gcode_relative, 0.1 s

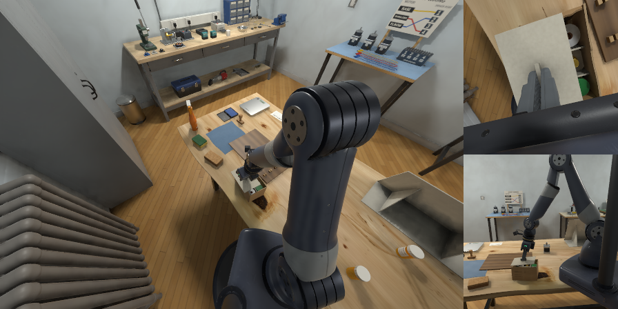R 392 216 146, 17 17 -97, 70 -71 0, 5. Base. Camera 15 176 810, 58 17 -80, 28 -96 0

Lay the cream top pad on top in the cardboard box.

G91 G1 X-1.5 Y-0.4 Z0.7 A0.0 B0.0 C0.0 S0.2
M100 (base) -5.9 -2.8 0.0
